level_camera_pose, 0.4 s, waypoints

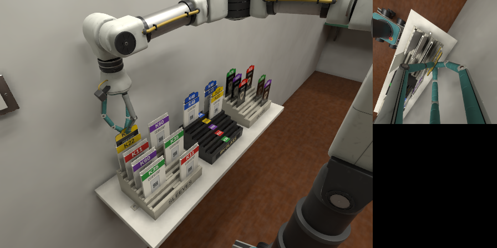R -187 437 544, 1 100 1, -77 0 64, 0, tips 0 -7 199, 4 3 199, -4 3 199. Base. Camera 698, 0 60 80, 100 0 0
R453609386501600501423500564000t500500500i500500500m500500500 B500500500

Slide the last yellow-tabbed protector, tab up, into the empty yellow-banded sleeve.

R453613386500600501423500564002t500499500i501501500m499501500
